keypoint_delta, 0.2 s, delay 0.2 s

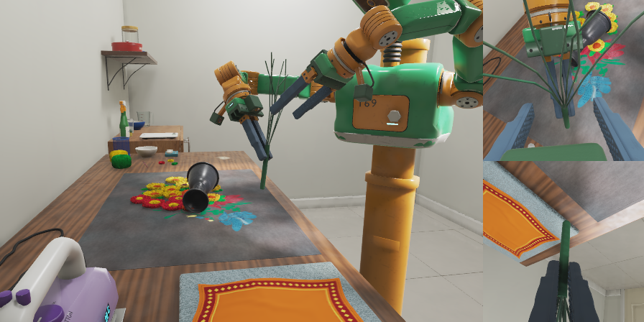R 51 145 740, 37 76 -53, 67 18 72, 9. L 96 48 720, -60 64 49, 73 18 66, 64. Camera 355, 0 21 98, 100 -1 0

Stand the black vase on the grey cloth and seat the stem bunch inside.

R501500500506501507493498493 L487514510488499488513505510
